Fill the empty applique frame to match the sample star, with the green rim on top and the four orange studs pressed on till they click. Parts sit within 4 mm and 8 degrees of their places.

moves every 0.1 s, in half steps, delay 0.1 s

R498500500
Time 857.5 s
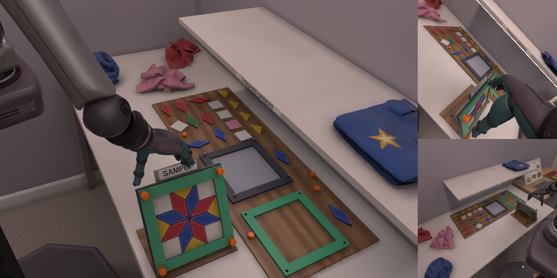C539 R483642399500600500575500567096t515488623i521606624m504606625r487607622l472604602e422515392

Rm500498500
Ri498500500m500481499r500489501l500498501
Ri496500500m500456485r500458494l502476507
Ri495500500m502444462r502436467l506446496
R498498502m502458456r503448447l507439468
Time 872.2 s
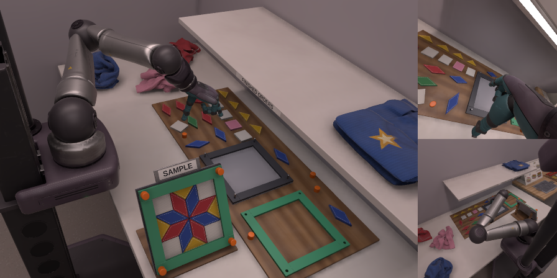C539 R508666483500600500597500526070t515489623i516604624m506544574r490540567l478539560e414626526

R482542527500484500500t500511499i500489496
R476558540500476500500t500509495i500488489e465526500
R472566549500470500500t500511489i500487484e463530498
R470568554500468500500t500511484i499496492e461534498
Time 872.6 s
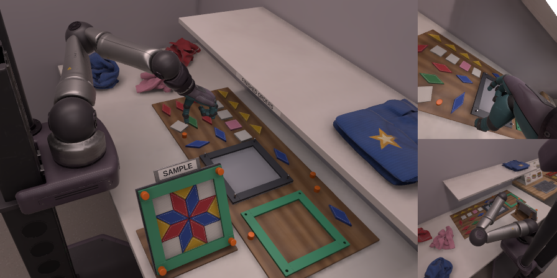C539 R506672488500600500594500534046t515504623i516587621m506544574r490540567l478539560e410628526

R467566556502468500500t500505490i500497493e461530494
R467560558502466500500t500503495i500500498e463528494
R467554558502466500500t500502502i501495497m500500499r500500499l501501499e463526494
R467548560500466500500t500501498i500500499m501500500e466522491
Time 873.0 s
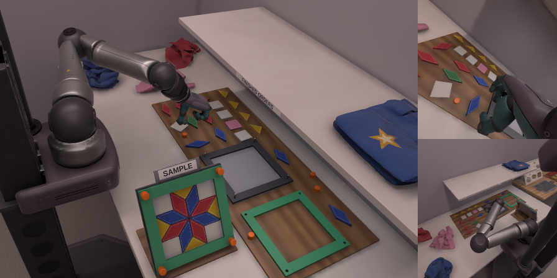C539 R500685499500600500584500554032t516514610i516579609m506544574r490540567l478539560e402635525

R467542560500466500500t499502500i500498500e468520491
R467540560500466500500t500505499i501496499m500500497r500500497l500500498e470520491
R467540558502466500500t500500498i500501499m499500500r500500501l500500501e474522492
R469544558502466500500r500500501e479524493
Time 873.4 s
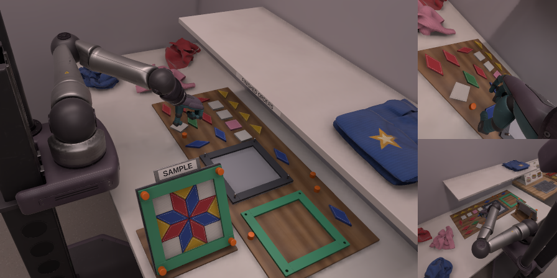C539 R494693510500600499572500569027t515518610i516575608m506544572r490540565l479539558e397638523

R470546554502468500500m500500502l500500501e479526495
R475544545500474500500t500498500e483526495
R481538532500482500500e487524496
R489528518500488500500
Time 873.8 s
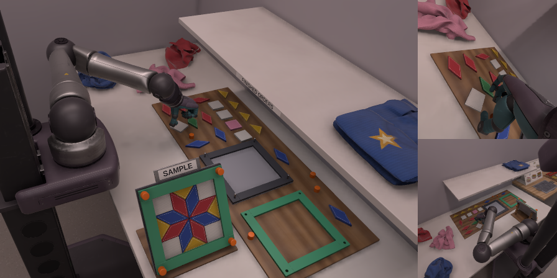C539 R490699518500600500560500580031t516516607i516579608m506544574r490540566l478539559e394642523

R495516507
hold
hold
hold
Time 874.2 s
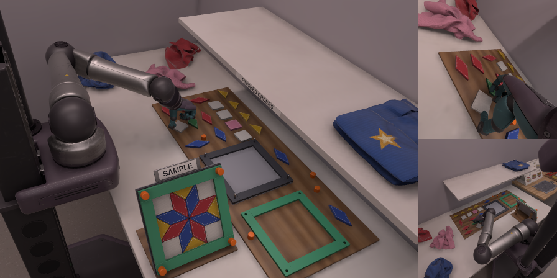C539 R489703521500600500555500583031t516515608i516579608m506544574r490540566l478539559e393644522

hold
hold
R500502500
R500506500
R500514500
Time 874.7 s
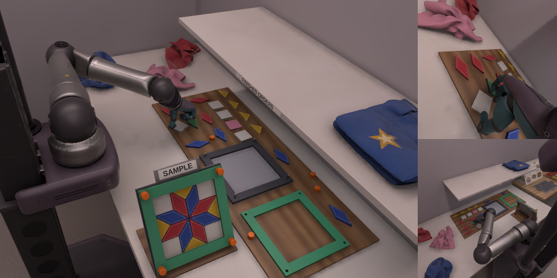C539 R489703521500600500555500583031t516515608i516579608m506544574r490540566l478539559e393644522

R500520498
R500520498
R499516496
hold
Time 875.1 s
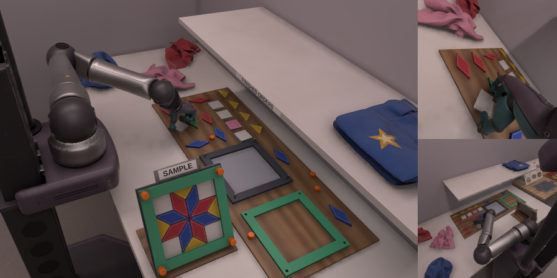C539 R489707521500600500555500583031t516515608i516579608m506544574r490540566l478539559e394646522

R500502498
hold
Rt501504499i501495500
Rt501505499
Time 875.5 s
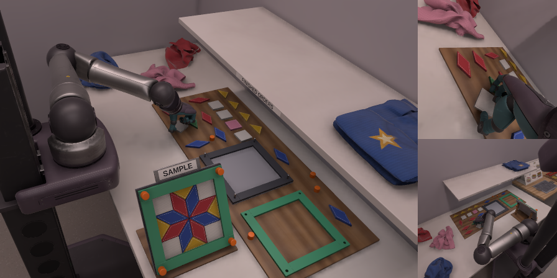C539 R489708521500600500555500583030t516515608i516578608m506544574r490540566l478539559e394646523

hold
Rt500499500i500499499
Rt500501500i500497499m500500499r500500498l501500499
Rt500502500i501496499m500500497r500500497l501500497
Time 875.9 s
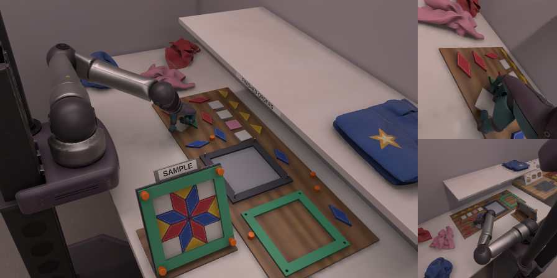C539 R489707521500600500555500583028t516517607i516575607m506544574r490540566l478539559e394646522

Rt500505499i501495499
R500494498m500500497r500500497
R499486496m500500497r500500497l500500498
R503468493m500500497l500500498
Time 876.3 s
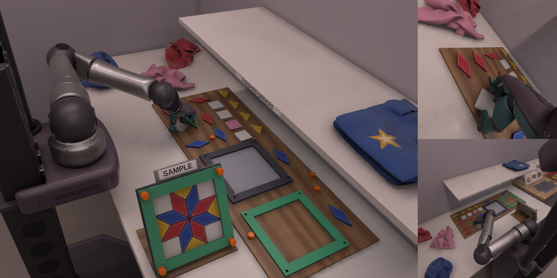C539 R489707521500600500555500583028t516517607i517575608m506544570r490540562l479539556e394646522

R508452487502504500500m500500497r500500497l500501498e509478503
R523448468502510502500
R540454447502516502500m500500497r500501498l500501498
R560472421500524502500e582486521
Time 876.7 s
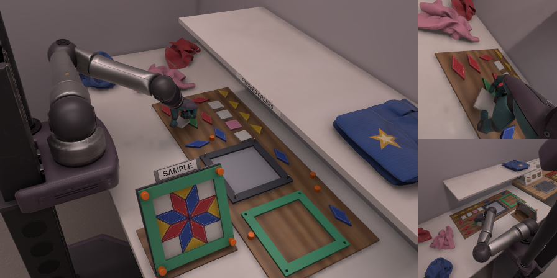C539 R491700518500600500558500582028t516517607i517575608m506544567r490540560l478540554e395642523

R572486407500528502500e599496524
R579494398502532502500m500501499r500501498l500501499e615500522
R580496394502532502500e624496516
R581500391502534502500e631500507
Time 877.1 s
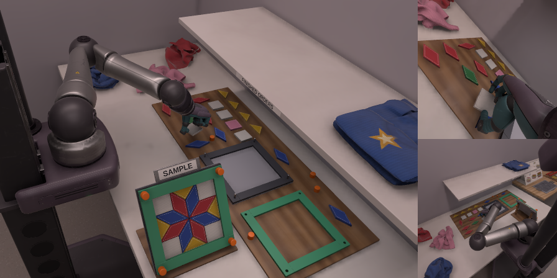C539 R505697501499600502572500569028t516517607i517575608m506544565r490542558l478542552e416640528

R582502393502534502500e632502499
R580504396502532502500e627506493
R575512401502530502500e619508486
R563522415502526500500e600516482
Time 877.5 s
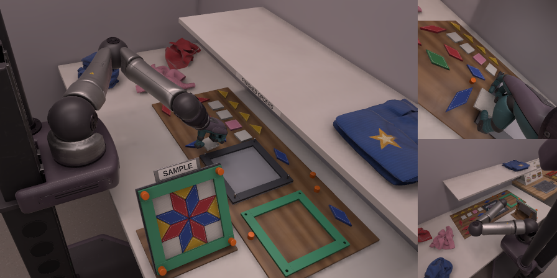C539 R517698485498600503583500556028t516517607i517575608m506545565r490542557l478542552e434640528

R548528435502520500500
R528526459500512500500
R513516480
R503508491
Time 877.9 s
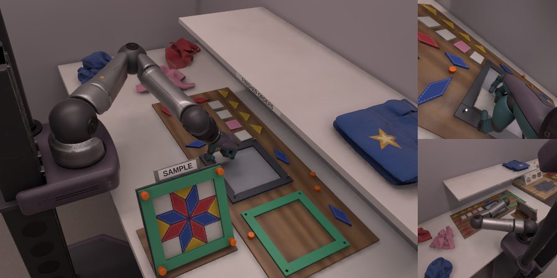C539 R525702475498600504589500546028t516517607i517575608m506545565r490542557l478542552e449643525

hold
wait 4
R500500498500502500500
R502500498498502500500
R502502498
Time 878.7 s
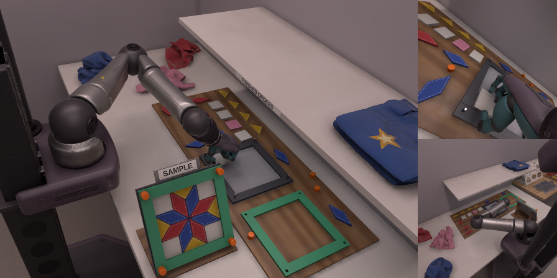C539 R525703474498600504589500546028t516517607i517575608m506545565r490542557l478542552e449643525

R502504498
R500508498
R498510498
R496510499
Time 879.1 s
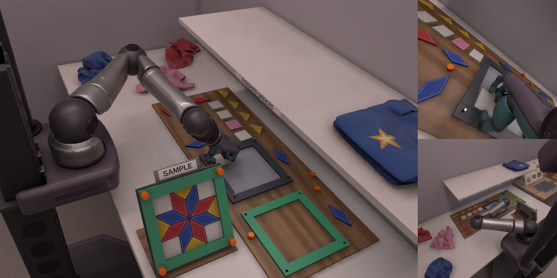C539 R525704474498600503589501545028t516517607i517575608m506545565r490542557l478542552e449644525

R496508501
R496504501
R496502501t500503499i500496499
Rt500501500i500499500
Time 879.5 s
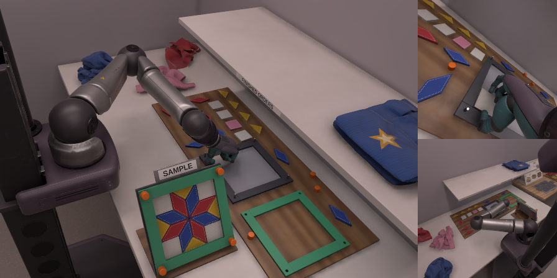C539 R525706475498600503589501545028t516517607i517575608m506545565r490542557l478542552e448645525

Rt500499500i500501500
Rt500496501i500503500
hold
Rt500498501m500499503r500500502l500499502
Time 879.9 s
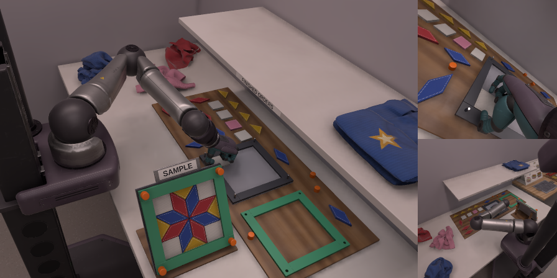C539 R525706475498600503589501545031t516515608i517577608m506545565r490542557l478542552e448645525

hold
R499494496
R500486498r500499501
R499468506i500501501m500500501r500499501l501500501
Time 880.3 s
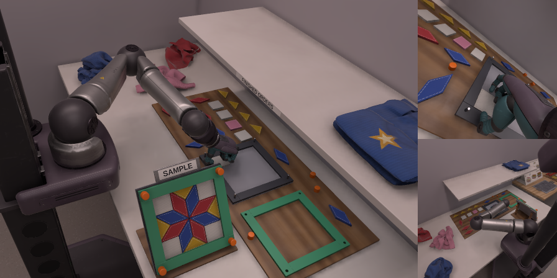C539 R525705475498600503589501545032t516514608i516578608m506544568r490542559l478541554e448644525

R501454520t499500499m500500503r500499503l501499503e475482508
R504456550500500498500i499500500m500500505r500498503e449482512
R507468582m500500505r500499503l501498503e428490516
R508484612498502498500t500501500r500500502l500499502e413496512
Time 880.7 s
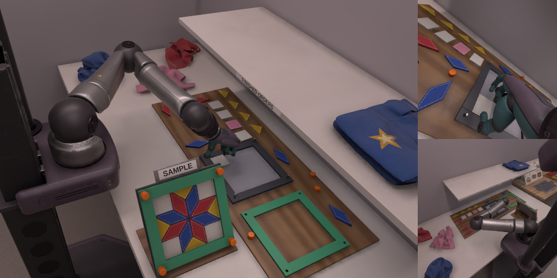C539 R525699478498600503589500545032t515514608i516579609m506543570r490540562l479540556e445641526

R511490630r500500502l500500502e409498511
R510496638m500500501r500500502e412506508
R511498642500502498500r500500502l500500501
R511498640500502498500
